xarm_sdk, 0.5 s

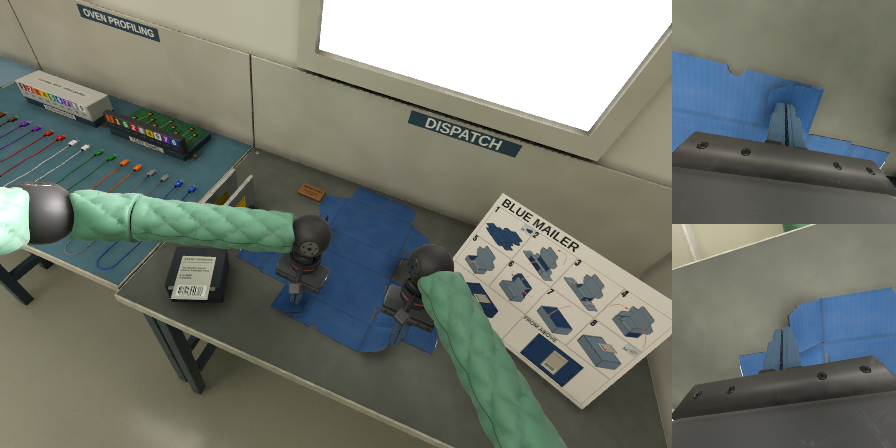R 736 -209 57, -31 -6 -95, -19 98 0, 1. L 703 39 23, -17 -1 -99, -13 99 1, 2. Base. Camera 321 -195 808, 61 27 -74, 53 -84 13
right.set_servo_cartesian([736.3, -208.6, 57.2, 179.8, -18.2, -169.2])
right.set_gripper_position(8)
left.set_servo_cartesian([703.2, 38.8, 23.0, 179.5, -9.6, -172.5])
left.set_gripper_position(12)
base.move(0.0, 0.0, 0.0)

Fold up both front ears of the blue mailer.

right.set_servo_cartesian([727.4, -134.5, 55.9, 180.2, -17.8, -172.5])
right.set_gripper_position(49)
left.set_servo_cartesian([703.2, 36.6, 12.3, 180.2, -9.7, -172.8])
left.set_gripper_position(52)
